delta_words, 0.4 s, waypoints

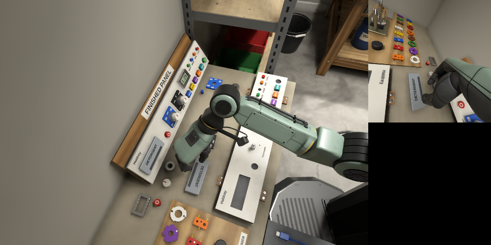R -40 718 271, 1 100 0, -87 1 -50, 18, tips 19 30 149, 20 82 150, 8 53 90, -13 48 80. Camera 1646, -9 85 51, 99 10 0

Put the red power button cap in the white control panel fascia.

R left 123 down 16 near 101 ccw 21 close 1t500500500i500500500m500500500r500501500
